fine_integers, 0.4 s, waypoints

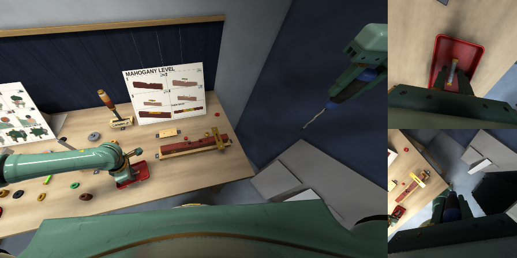R 334 -372 432, 0 -2 -100, -30 -95 2, 29. L 303 269 19, 1 -1 -100, -93 -37 0, 26. Base. Head -4 54. Camera 108 -5 627, 58 -4 -81, -6 -100 0
33352,-37249,43193,30853,-4790,91,2929,30319,26932,1939,25951,-17656,181,2616,0,0,0,-631,9497

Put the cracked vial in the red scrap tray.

33352,-37268,43215,30854,-4790,95,0,30343,27023,4589,25964,-17647,183,2616,-1,-1,1,-644,9492
